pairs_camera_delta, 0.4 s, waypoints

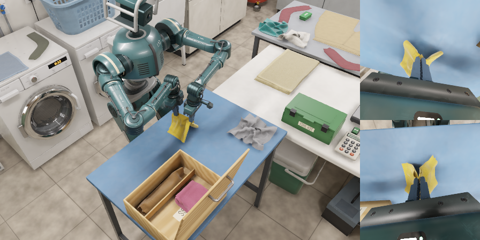R -20 -38 1680, 11 72 68, 53 -63 58, 4. L 60 -3 1643, -5 67 74, -51 62 -59, 2. Base. Camera 2084, -4 -70 -72

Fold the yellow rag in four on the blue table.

R: position x=+9 y=-21 z=-47 rotation rx=+0.1 ry=-7.0 rz=-7.2 grip=+1 | L: position x=+13 y=-32 z=-37 rotation rx=+0.2 ry=-6.9 rz=-7.2 grip=+3
